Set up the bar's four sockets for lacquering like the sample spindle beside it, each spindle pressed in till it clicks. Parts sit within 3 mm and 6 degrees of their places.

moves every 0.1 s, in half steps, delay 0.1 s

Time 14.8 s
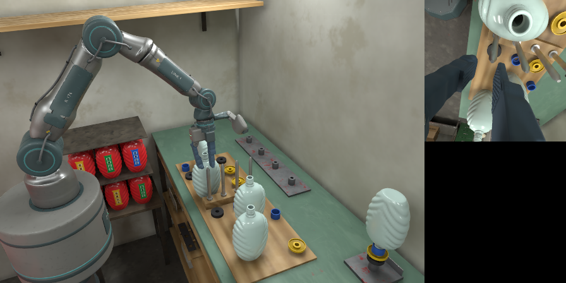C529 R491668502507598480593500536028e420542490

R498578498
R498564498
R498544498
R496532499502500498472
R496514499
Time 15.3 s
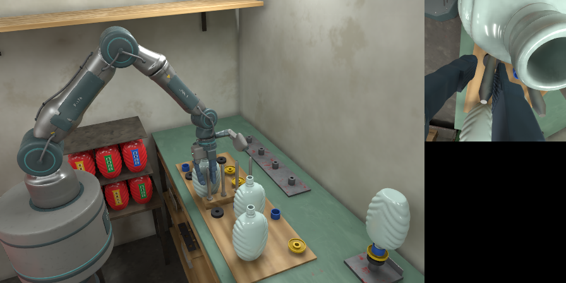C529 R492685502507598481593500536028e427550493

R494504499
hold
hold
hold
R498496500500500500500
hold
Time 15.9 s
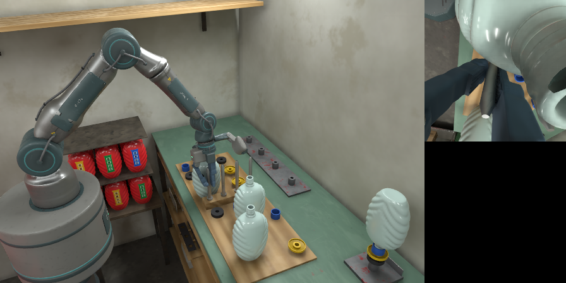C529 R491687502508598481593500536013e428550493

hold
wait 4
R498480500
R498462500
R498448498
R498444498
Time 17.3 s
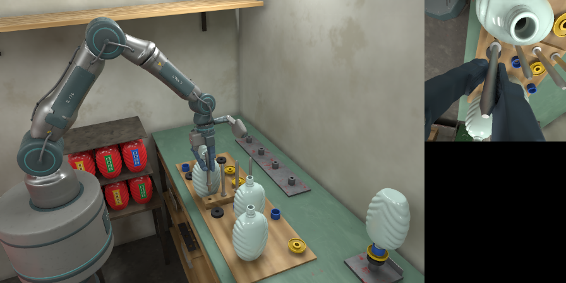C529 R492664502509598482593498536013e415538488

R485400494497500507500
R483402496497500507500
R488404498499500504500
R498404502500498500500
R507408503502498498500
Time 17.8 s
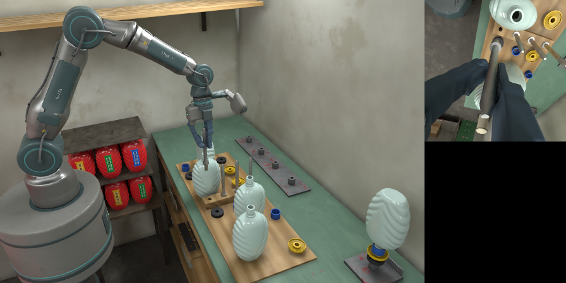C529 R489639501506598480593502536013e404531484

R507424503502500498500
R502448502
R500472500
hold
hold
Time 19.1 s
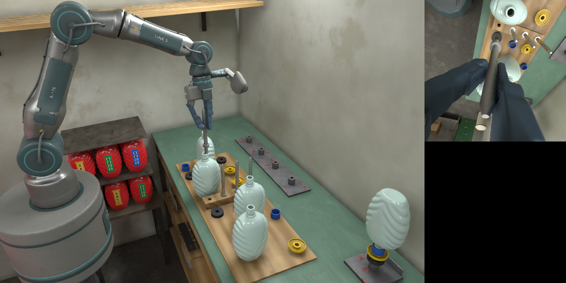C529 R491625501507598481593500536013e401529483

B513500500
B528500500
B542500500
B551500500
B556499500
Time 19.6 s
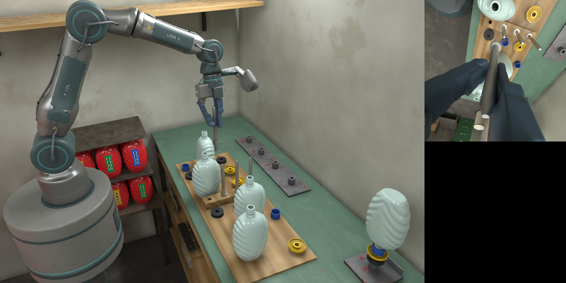C529 R505625507507598481593500536013e416529489

B557499500
B554500501
B546500501
B535500500
B521500500
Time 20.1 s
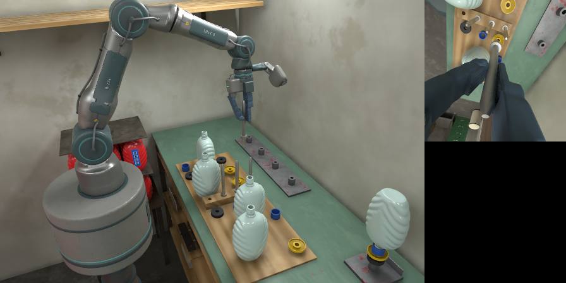C529 R529625516507598480593500536013e439529498

hold
hold
hold
hold
hold
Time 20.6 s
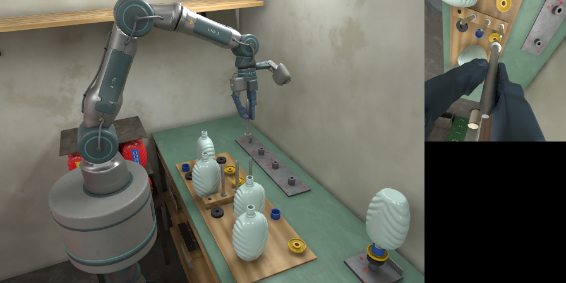C529 R530625517508598481593500536013e441529498

R501504518
R497512537500496500500
R499524565500488502500
R502534585501482504500
R504540596501472506500
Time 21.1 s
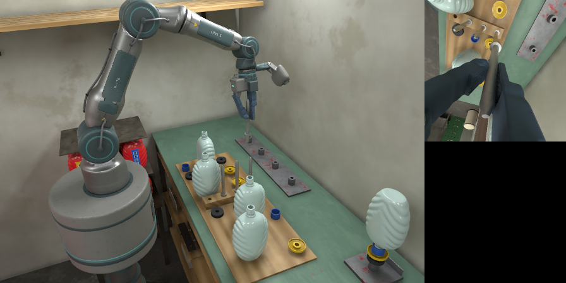C529 R531631531507598481589502545013e445532504

R504540600501464506500
R502536603503456506500
R502536603503450506500
R505536604505446507500
R507536604505442507500
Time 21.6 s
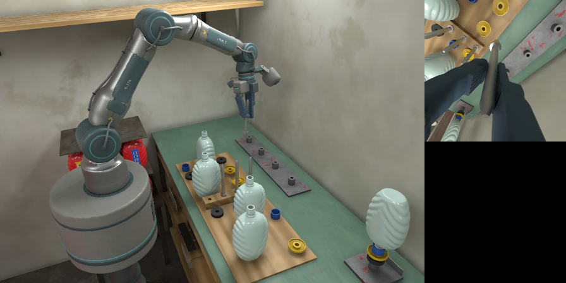C529 R533641556508598484566507574013e453542518

R507536604507438505500
R507534604508436503500
R507534606508434503500
R509534604508432503500
R509536604508430501500
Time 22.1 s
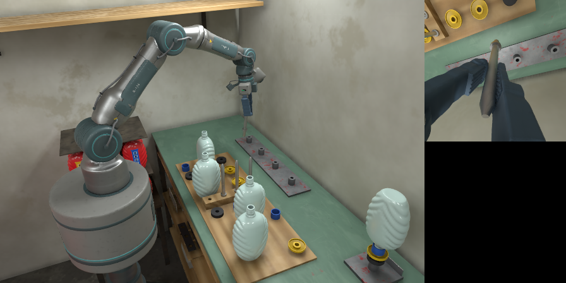C529 R535652583509599493515505599013e459554531

R511534604510432499500
R509536604510432497500
R511538604509434495500
R511540604509436493500
R512540599509440493500
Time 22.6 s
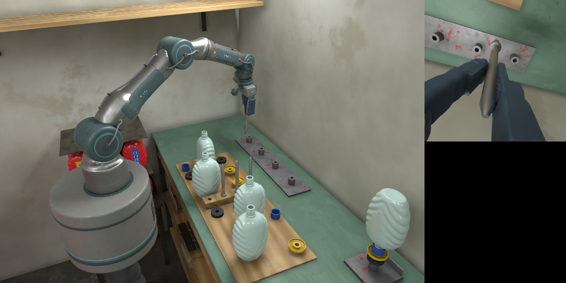C529 R538663611512599506456500590013e463571544

R511542593509448491500
R512544583509458491500
R507538564507472493500
R504528540504486497500
R502510516504494497500
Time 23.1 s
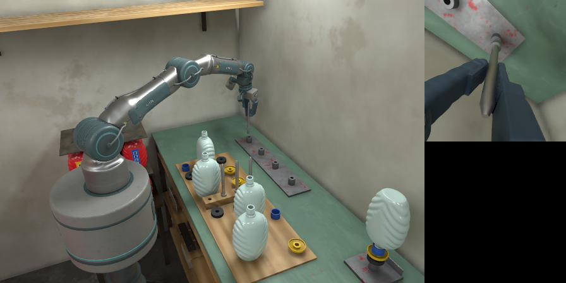C529 R540674631514598514430500571013e466591553

R500500502
hold
hold
hold
hold
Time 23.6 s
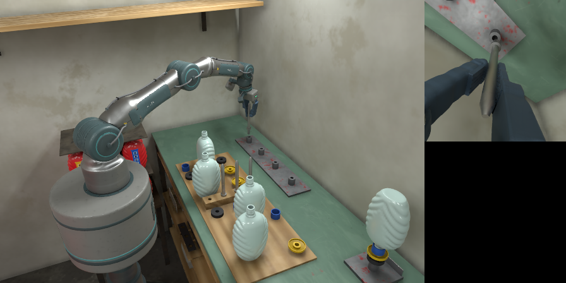C529 R541675631514598515429499571013e466592554

R499494494
hold
R499494494
hold
hold
R497496494498500500500
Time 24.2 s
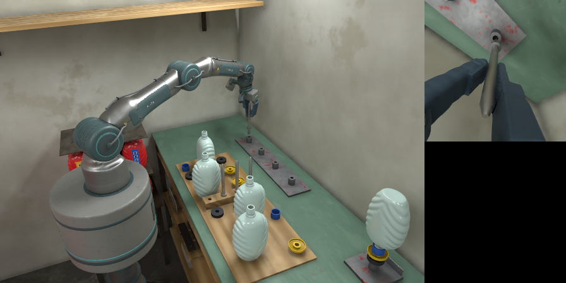C529 R541674631514598515429499571013e466592553

R499498494
R499502494498500500500
R499504492498500500500
R499506492
R499506494498500500500
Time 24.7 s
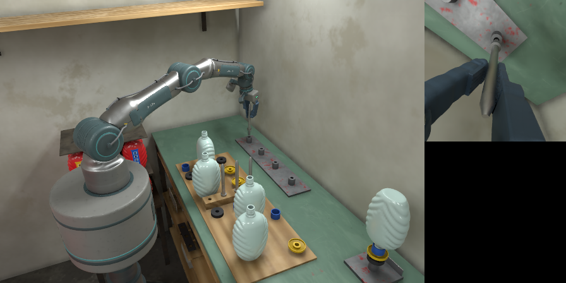C529 R541676630514598513429500571013e467594554

R497508496
R495508497
R497506496
R497504494
R497506494
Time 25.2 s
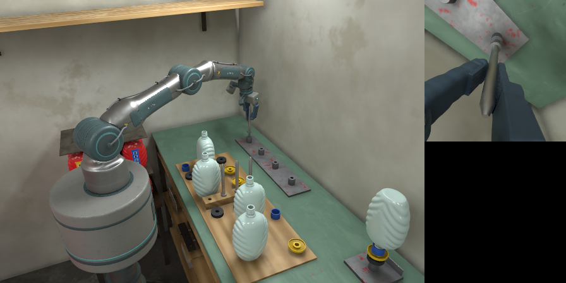C529 R542679630514598513429501571013e467596554

R497510494
R497516496
R497520496
R497524496
R497528494
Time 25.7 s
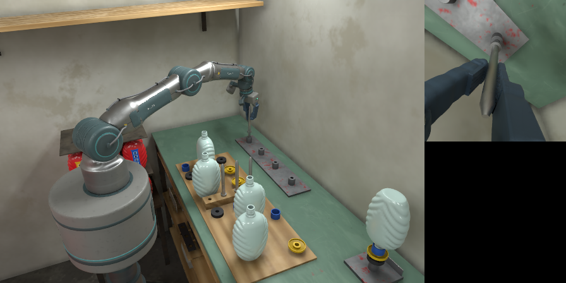C529 R541679630514598513429501571013e467598555

R497534494
R497538494
R497542494500500502500
R497544492
R497544492
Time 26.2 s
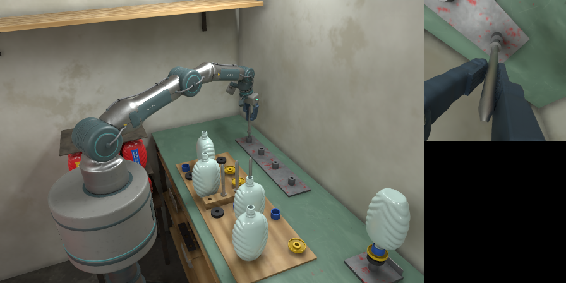C529 R542680631515598513429501571014e468599555

R497544492
R495542493
R495544493
R495544491
R495546491
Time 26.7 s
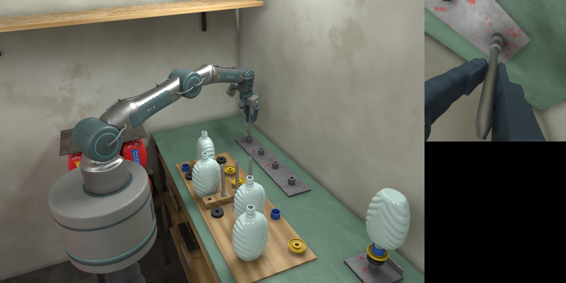C529 R542683631515598513429501571014e468601555

hold
R494532489
R494528489
hold
hold
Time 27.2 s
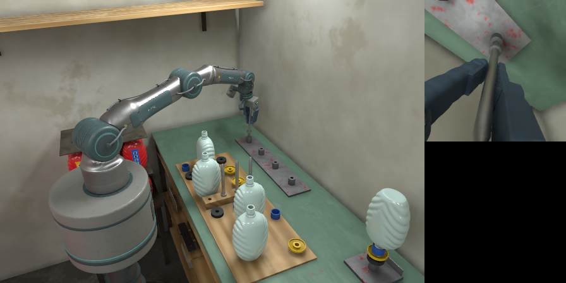C529 R542684631514598514429500571013e468600555

hold
R495530491
R495534491496500503500
R494538489
R494544489496500503500
R496544488
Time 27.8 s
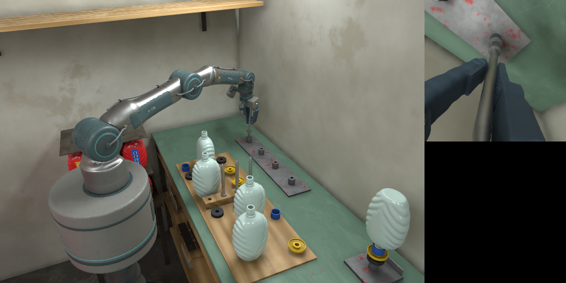C529 R542685631513598514429500571014e468602555

R496546488
R496546488
R496548488
R496546488
R496546486
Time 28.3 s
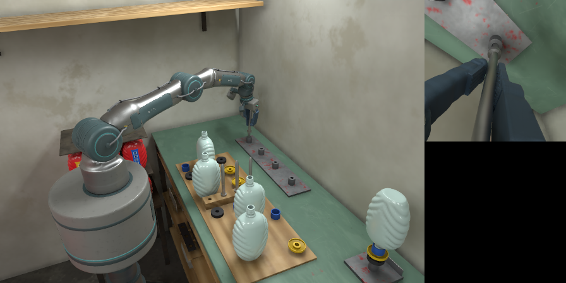C529 R542687631513598514429500571013e469604555

R494550487
R494554487
R494560487
R496564486
R496570486
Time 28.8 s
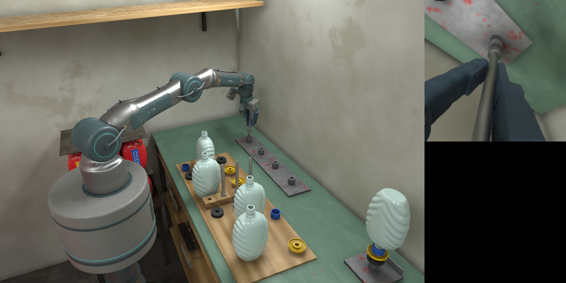C529 R542687631514598514429500571013e469605555

R494574487
R494578487
R502500502500500500500
hold
hold
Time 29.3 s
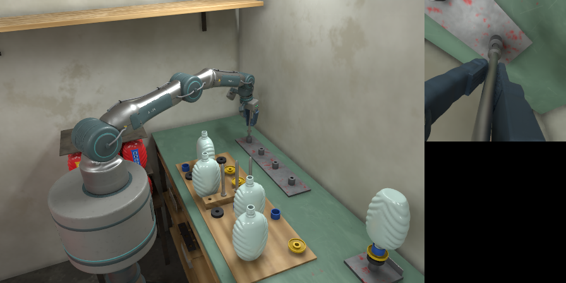C529 R543687632514598514429500571013e469605555

R495502493
hold
hold
hold
R495498495
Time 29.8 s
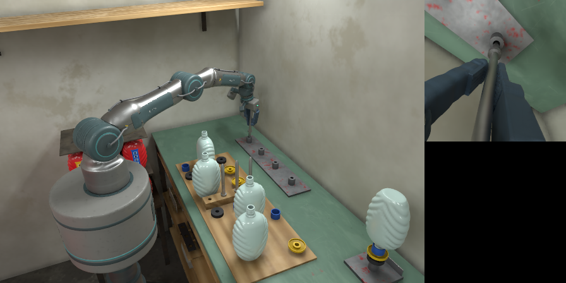C529 R543687632514598514429500571013e468603555

R495496495
hold
hold
hold
R495492493
R495490491502500500500
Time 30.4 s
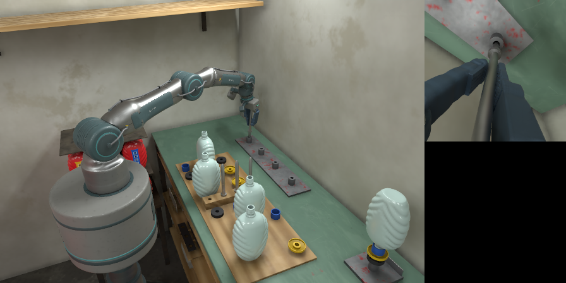C529 R542687632514598514429500571013e468602555

R495488491504500497500
R495486491503500495500
R493486493503500495500
R493486493503500495500
R493486491504500497500
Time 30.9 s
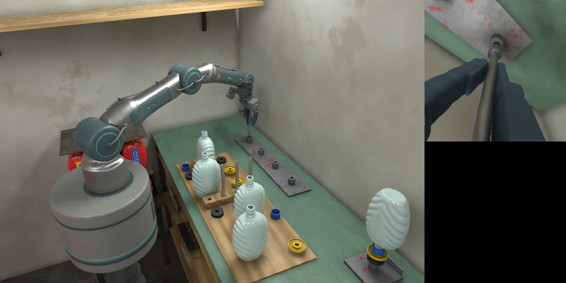C529 R541685631516597516429500571013e467593554

R495486491504500497500
R497488492
R497494494
hold
hold
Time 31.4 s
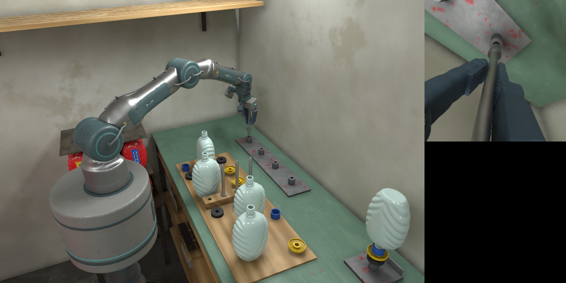C529 R541684630518597518429500570013e466589553

hold
R497500496
R497504496
R498508498
R500506498
R497506496
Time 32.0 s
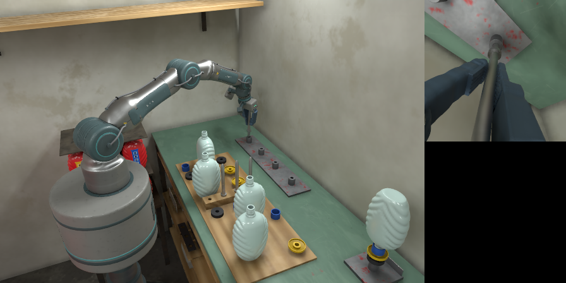C529 R541686630518597518429500570013e466590553

R497506496
R497508496
R499508496
R499512496
R499518496
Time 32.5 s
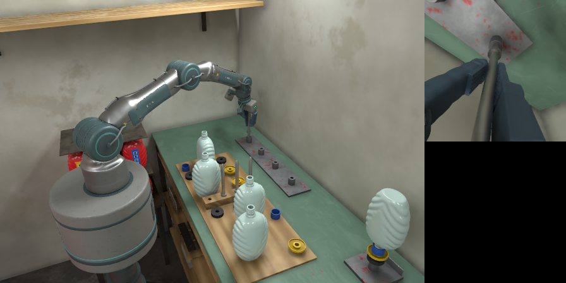C529 R541687630518597518429500570013e467592553

R499522496
R497526496
R497532496
R497536496
R499540496
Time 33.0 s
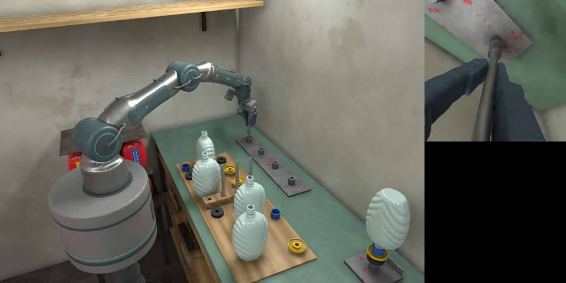C529 R541687630518597518429500571013e467593554

R499546496
R499550496
R500498498500500500500
hold
hold
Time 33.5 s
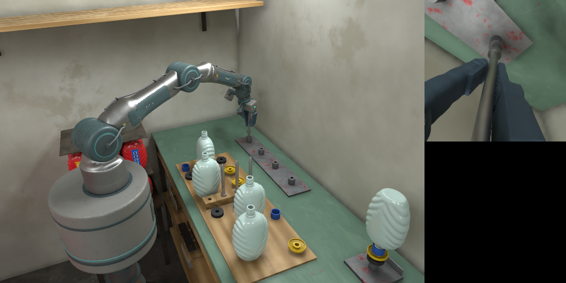C529 R541687630518597517429500571013e467593554

hold
hold
R495498495
R495496493
R495494493
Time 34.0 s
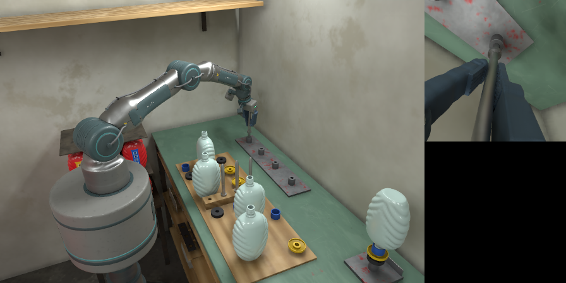C529 R541687630519597518429500571013e466591553

R495492495
hold
R498492498502500500500
hold
hold
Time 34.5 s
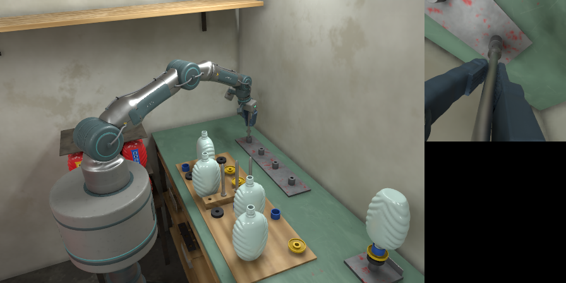C529 R541687630518597518429500571013e466590553

hold
R499494496
R500492498
R502488500500500498500
R500494500
R500500498
R497506496
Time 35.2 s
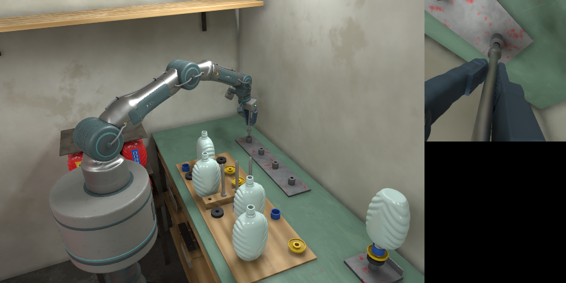C529 R541686630519597518429501571013e466591553

R497506496
R497508496
R497510496
R497514496
R497518496
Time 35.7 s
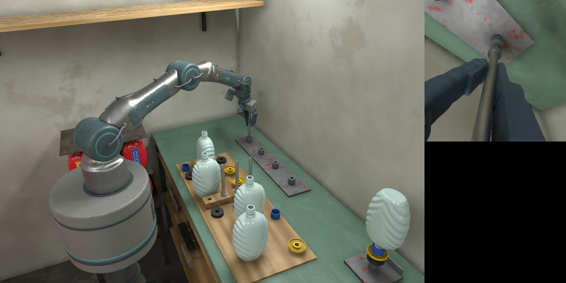C529 R541687630519596518429501571013e466592554

R497524496
R499528496
R499532496
R499538496
R497542496
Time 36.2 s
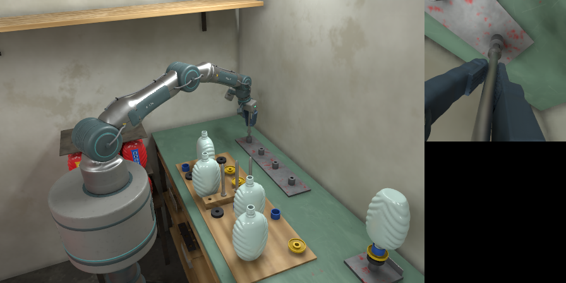C529 R541687630519597518429501571013e467594554

R497546496
R497552496
R500498498
hold
hold
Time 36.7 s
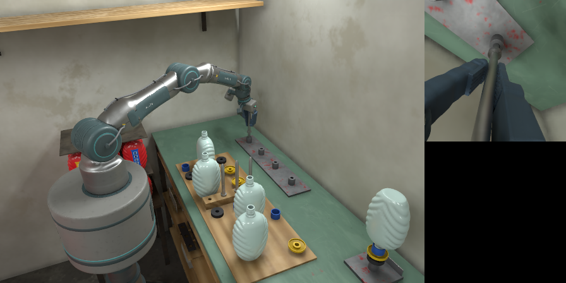C529 R541687631519597518429501571013e467593554

hold
hold
hold
R495494493
R495492493
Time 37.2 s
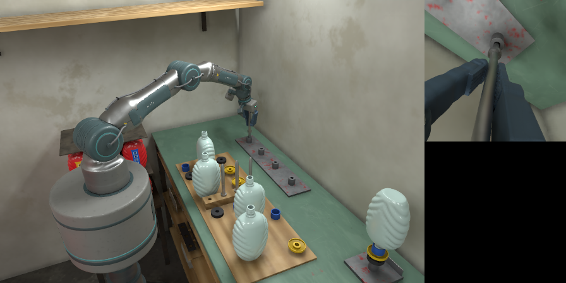C529 R541687631519596518429501571013e466591553

R495490495
hold
hold
hold
hold
R500492498
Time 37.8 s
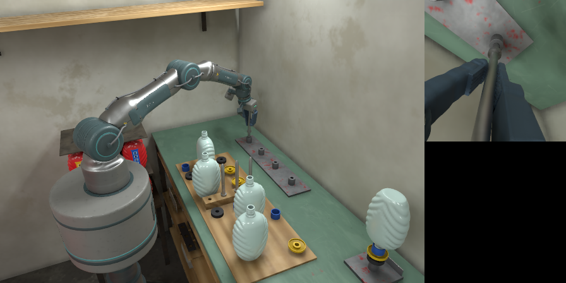C529 R541687630519597518429500571013e466591553

R502490500502500500500
R500494498
R499502496
R497506496
R498506498
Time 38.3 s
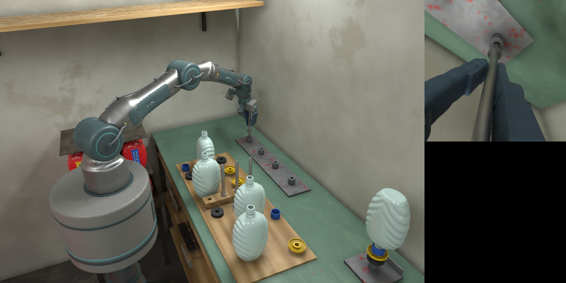C529 R541687631519596519429500571013e466592553

R498506498
R499506496
R499506496
R499506496
R497508496
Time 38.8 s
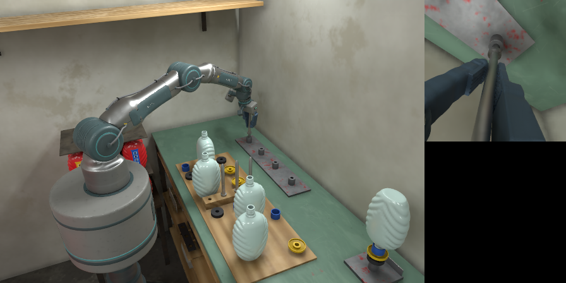C529 R541690631518596519429500571013e467593554

R497508496
R499508496
R499506496
R499506496
R499508496
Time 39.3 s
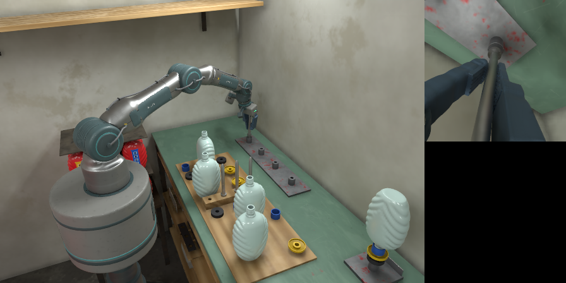C529 R541693631518596519429500571013e467595554

R499508496
R499506496
R499506496
R499510496
R499514496
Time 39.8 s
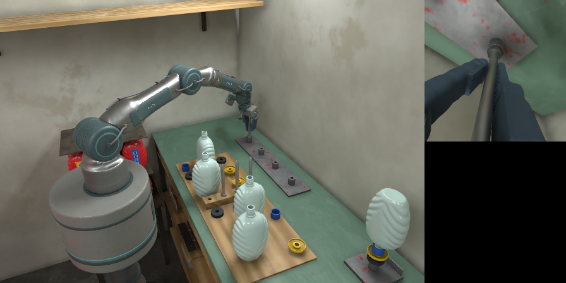C529 R541694631519596519429500571013e467596554

R499518496
R499522496
R501526496
R501530496
R501534496
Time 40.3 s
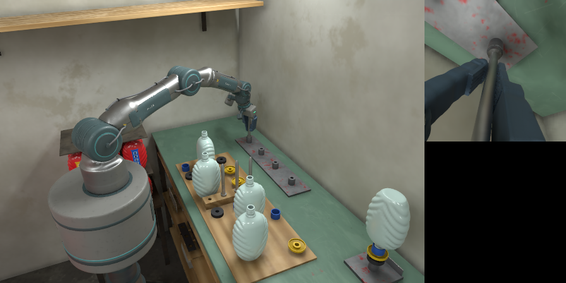C529 R541695631520596518429501571013e467598555

R501540496
R501542496
R502498498500500500500
R502498498500500502500
hold
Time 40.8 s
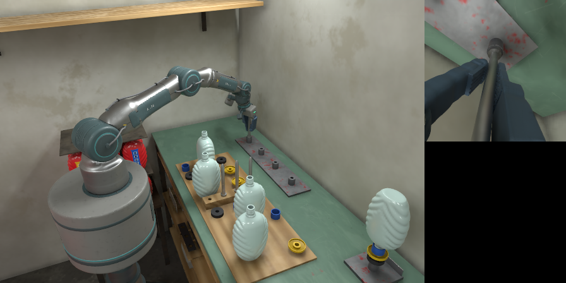C529 R541695631520596518429501571013e467597555

hold
hold
hold
R501498496502500502500
hold
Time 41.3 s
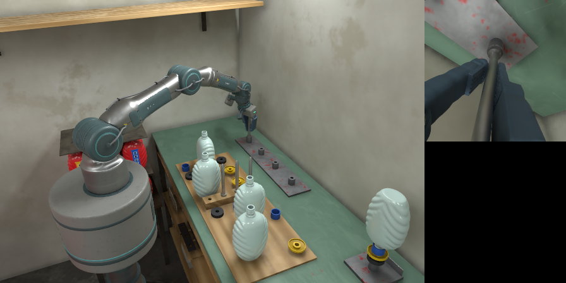C529 R541695631520596518429501571013e467596555

hold
R497494496500500500500
hold
hold
hold
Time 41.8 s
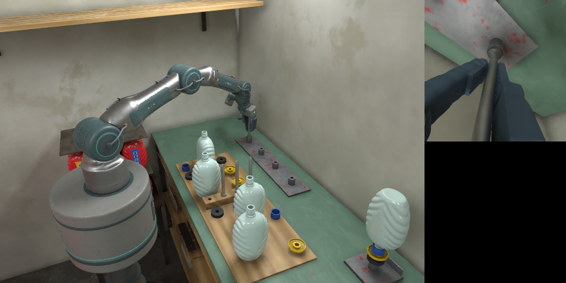C529 R541695631520596518429501571013e467596555

R499496496500500500515
hold
hold
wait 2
R497496496
R495494497502500502500
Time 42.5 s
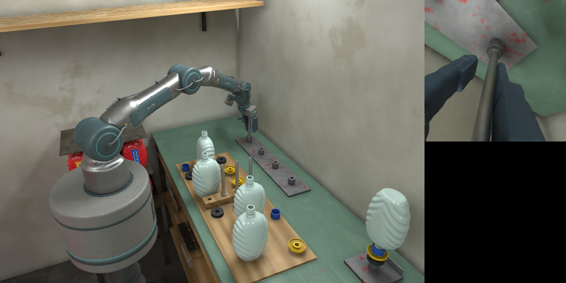C529 R541695631520596518429501571028e467596555

R491484491
R484472484
R476454475500502502500
R469442468498506502500
R466448460497522507500
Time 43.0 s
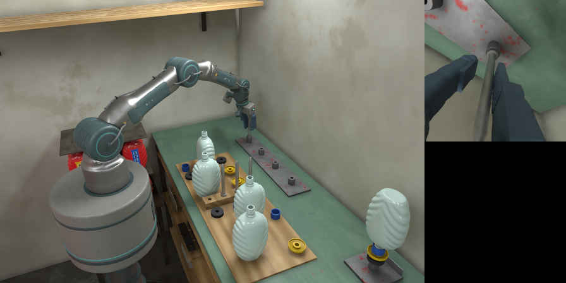C529 R536685626519597518432500573028e464584552

R464462457496538513500
R466478456494552517500
R468486458492562517503
R470494462490566516503
R473498463490566514508
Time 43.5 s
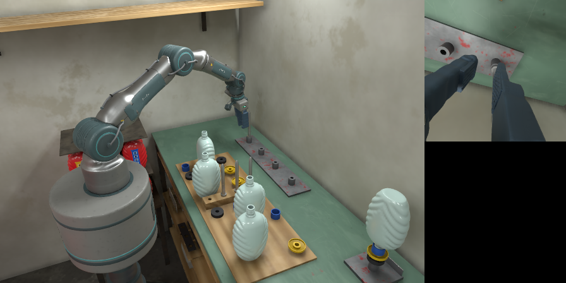C529 R529681617513599507471497596031e461575550

R477500467489566510500
R479500469489566508506
R482502472487568506500
R484504474486568502506
R486506476486566500500
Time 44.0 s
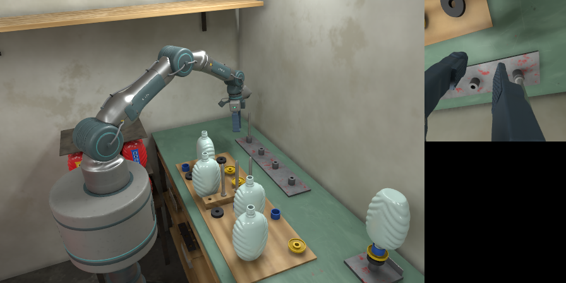C529 R524682610506599491531507595048e461578551

R486506476486566498506
R489506477483566494500
R489508479483566492507
R489508481482564490500
R491510481482564488500
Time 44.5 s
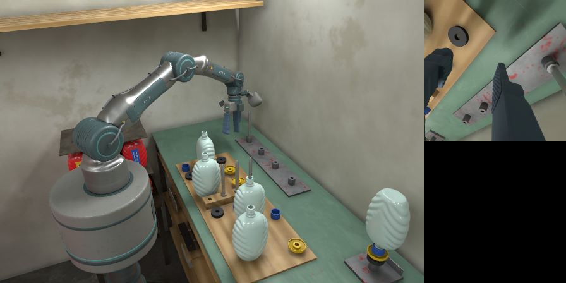C529 R521685605501597475579514560061e462585555

R491512481482564486500
R491514481482564484500
R489518479479562483500
R488520475477560481500
R483522468475556481500
